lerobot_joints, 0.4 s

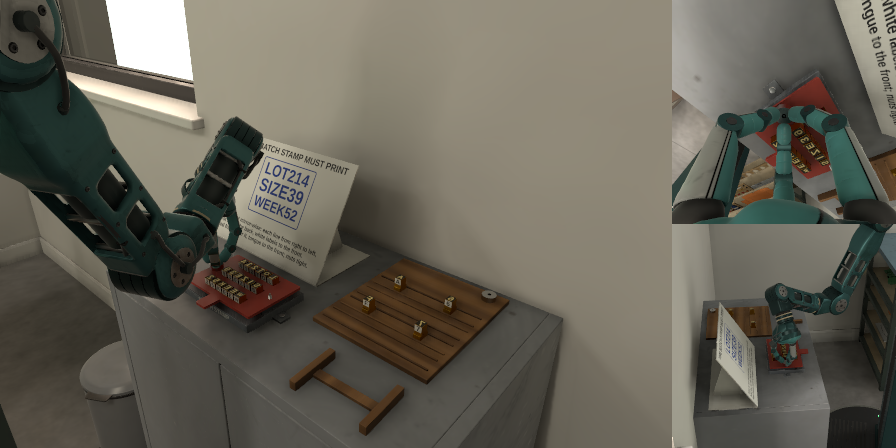R joints -38 21 97 44 -111 109, 350 305 955, 0 0 -100, 62 -78 0, 13, tips 0 -15 152, 13 7 153, -12 7 151. Torso joints 764. Base. Camera 89 -520 1426, 49 76 -43, 84 -54 0
{"j1.pos": -38.4, "j2.pos": 21.1, "j3.pos": 97.1, "j4.pos": 43.8, "j5.pos": -111.3, "j6.pos": 108.9, "grip.pos": 8, "thumb_x.pos": 0.0, "thumb_y.pos": -14.6, "thumb_z.pos": 152.3, "index_x.pos": 13.0, "index_y.pos": 7.5, "index_z.pos": 152.9, "middle_x.pos": -12.2, "middle_y.pos": 7.0, "middle_z.pos": 151.5, "t1.pos": 764.2, "forward.pos": 0.0, "left.pos": 0.0, "turn_left.pos": 0.0}

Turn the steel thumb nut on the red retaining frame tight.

{"j1.pos": -42.9, "j2.pos": 12.6, "j3.pos": 108.7, "j4.pos": 21.6, "j5.pos": -87.4, "j6.pos": 150.5, "grip.pos": 9, "thumb_x.pos": 0.0, "thumb_y.pos": -14.6, "thumb_z.pos": 152.5, "index_x.pos": 13.0, "index_y.pos": 7.5, "index_z.pos": 152.0, "middle_x.pos": -13.2, "middle_y.pos": 7.1, "middle_z.pos": 152.6, "t1.pos": 763.5, "forward.pos": -0.2, "left.pos": 0.0, "turn_left.pos": 0.0}
